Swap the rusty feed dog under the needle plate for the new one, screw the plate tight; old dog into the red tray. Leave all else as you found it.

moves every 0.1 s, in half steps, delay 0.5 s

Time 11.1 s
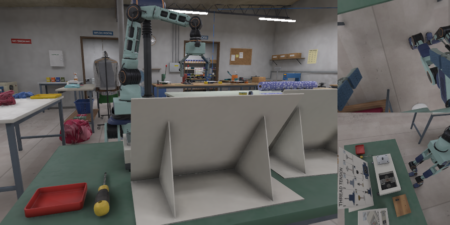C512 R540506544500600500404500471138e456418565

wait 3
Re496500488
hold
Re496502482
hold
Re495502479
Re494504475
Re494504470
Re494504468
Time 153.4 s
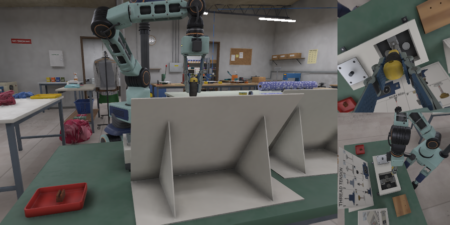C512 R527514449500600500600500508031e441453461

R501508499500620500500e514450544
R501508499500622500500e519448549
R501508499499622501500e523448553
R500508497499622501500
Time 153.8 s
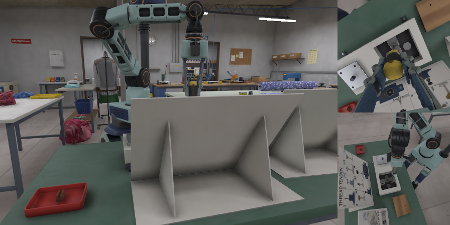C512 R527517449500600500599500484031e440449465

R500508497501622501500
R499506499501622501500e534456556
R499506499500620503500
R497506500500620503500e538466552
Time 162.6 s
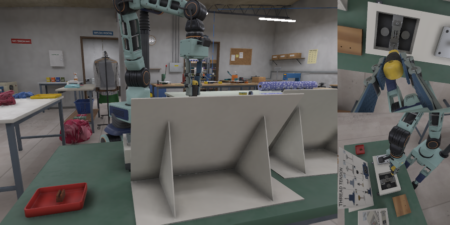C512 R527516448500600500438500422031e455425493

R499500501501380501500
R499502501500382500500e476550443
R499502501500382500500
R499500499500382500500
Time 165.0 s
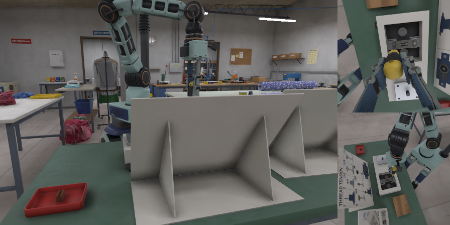C512 R527517449501600500519500402031e447432482

R497508497501620501500
R496508498501620501500
R497508500500620503500
R497508503499620501500e522492523
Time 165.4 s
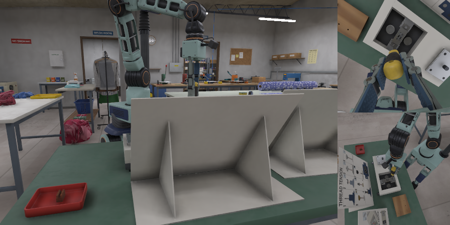C512 R527517448501600500435500424031e454425492

R497508503499620501500e515494519
R496508501500620500500
R497508503501620501500
R497508503501620501500
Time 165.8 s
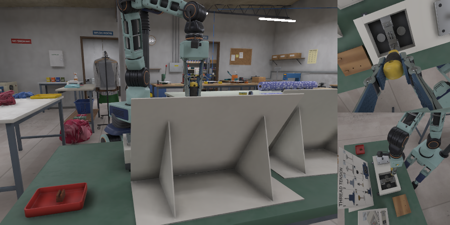C512 R527517447501600500400501493031e459423498

R498508504499618501500
R498506504500614500500
R499498501500572500500
R500488500501518501500
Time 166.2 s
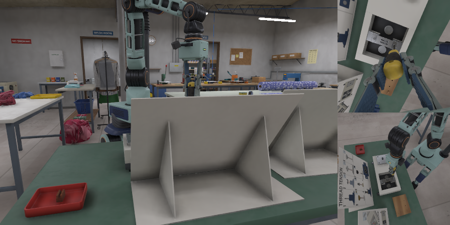C512 R526517448501600500432500573031e464421503

R500488500501456501500e493502493
R501494499500406500500e488502487
R500500497500384500500
R501502499500382500500
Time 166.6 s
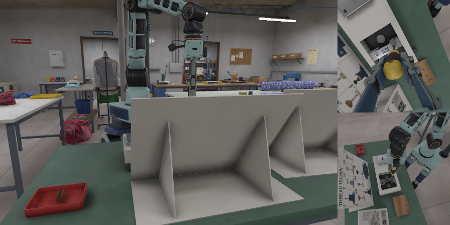C512 R526517448500600500507500600031e467420507

R503502500501382499500
R504500499503382500500e484506480
R503500497500382500500
R501500499500380500500e481508477
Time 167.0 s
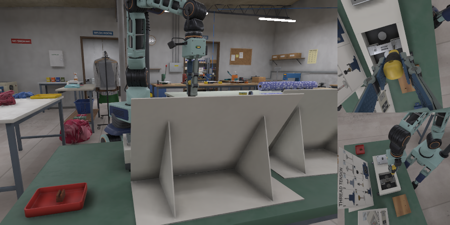C512 R526516448500600500465500594031e465420506

R501500501500380500500
R501500501501380501500e475512471
R503500503501382501500
R501500501500380500500e468518461
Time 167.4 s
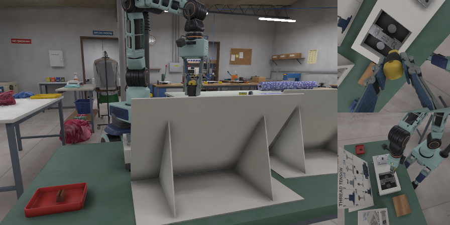C512 R527516448500600500402500522031e462421502

R500502503501380499500
R500502503503382500500
R500500503501380501500e465532445
R501500501500380500500
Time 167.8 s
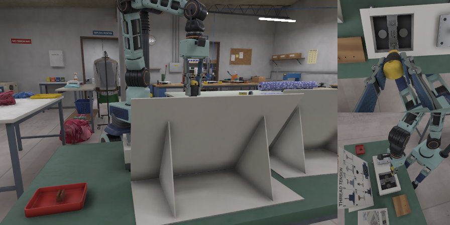C512 R527516448500600500422500437031e458424496

R499502501500382500500
R499502501500382500500e467548443
R499500501500382500500
R499500501503380500500
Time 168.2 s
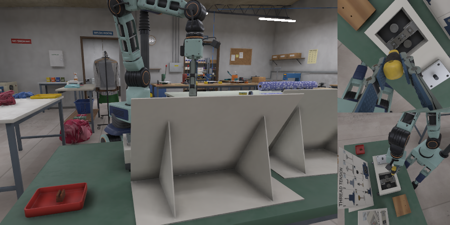C512 R527516449500600500489500401031e452427489

R499500501501380501500
R497502500500390500500e487554452
R499502501500430500500
R500500500
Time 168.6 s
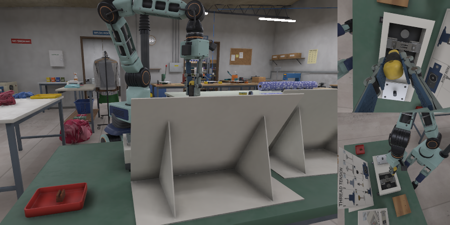C512 R527516449500600500570500429031e444436477

R500498500500496500500
R500500500
hold
hold
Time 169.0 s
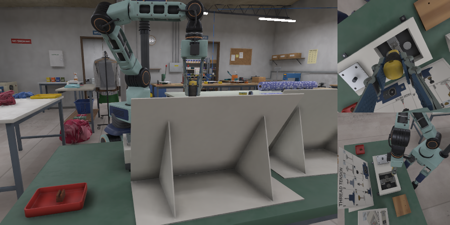C512 R526516449500600500600500507031e440449465

R500506500
R500514500500508500500
R501512501500550500500
R503510500500594500500
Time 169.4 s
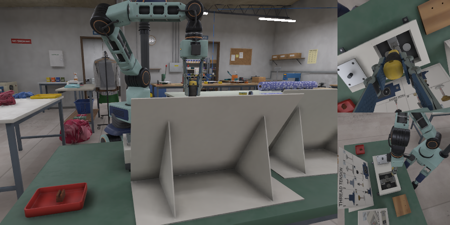C512 R527516449500600500600500509031e440449465

R503508500500616500500e519450546
R501508499500620500500e521450549
R501508499500622500500e526450553
R500508497499622501500e531454553
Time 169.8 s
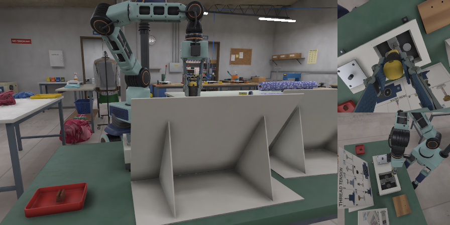C512 R527517449500600500600500494031e440447466

R500508497500622503500
R500508497500620503500
R499508499499620501500
R499508499499618501500e537470548
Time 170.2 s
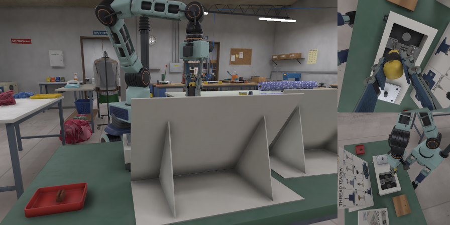C512 R527517449501600500568500427031e443439474

R497508497500618503500e533478538
R497508497501620501500e533482535
R496508498499622501500e530484535
R496508501499620501500e528488532
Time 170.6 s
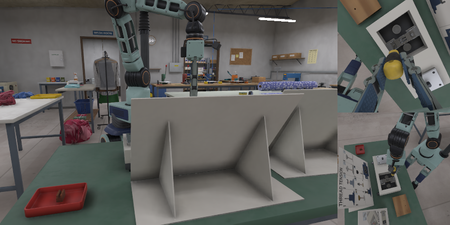C512 R528517448501600500473500404031e452427489

R496508501500620503500e525490526
R496508501501622501500e522492523
R497508503501620501500e518494519
R497508503500622500500e515496516
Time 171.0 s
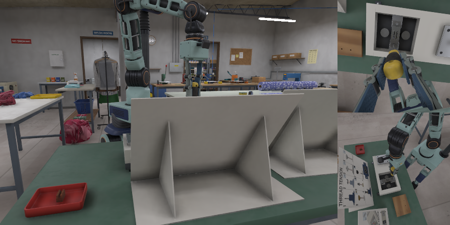C512 R527517448501600500408501460031e459423497

R497508503501622501500e512496513
R497508503501622501500e512498510
R498508504500620500500e511498512
R500506506499612501500
